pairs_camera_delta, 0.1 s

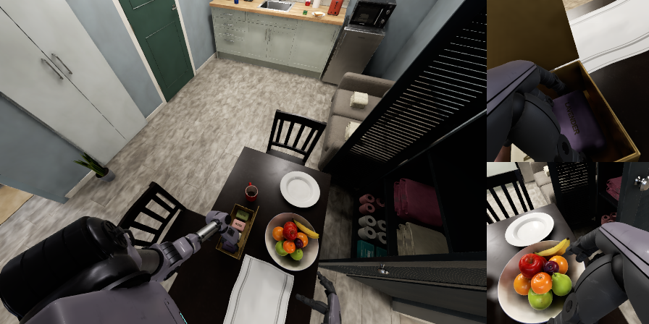R 249 466 606, -44 -3 90, 85 -34 40, 96, tips 15 -12 123, 26 105 124, 5 106 125, -16 106 122, -40 102 103. L -76 476 925, -11 75 66, -93 -31 19, 51, tips 15 -2 125, 25 -91 126, 5 -45 62, -12 -43 55, -28 -40 50. Base. Camera 1070, 0 -53 -85

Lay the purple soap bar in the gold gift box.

R: position x=+0 y=+0 z=+0 thumb thumb_x=+0 thumb_y=+0 thumb_z=+0 index index_x=+0 index_y=+0 index_z=+0 ring ring_x=+0 ring_y=+0 ring_z=+0 | L: position x=+0 y=+5 z=+10 rotation rx=+0.1 ry=+0.0 rz=+0.0 grip=-15 thumb thumb_x=+3 thumb_y=-19 thumb_z=+0 index index_x=-1 index_y=+18 index_z=+0 middle middle_x=+0 middle_y=+0 middle_z=+0 ring ring_x=+0 ring_y=+0 ring_z=+0 little little_x=+0 little_y=+1 little_z=+1 | base forward=+0 left=+0 turn_left=+0.0
